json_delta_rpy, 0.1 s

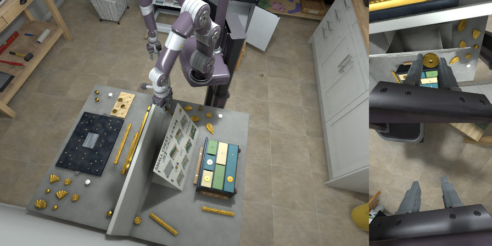R 301 -235 148, 1 0 -100, 96 27 1, 43. L 278 378 387, -5 3 -100, -64 -77 1, 32. Base. Camera 289 955 1255, -10 -48 -87, -99 15 3

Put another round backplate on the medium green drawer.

{"left": {"position": {"x": -16.6, "y": 15.1, "z": -8.1}, "rotation": {"roll": 0.3, "pitch": 0.2, "yaw": 3.8}, "grip": 0.29}}
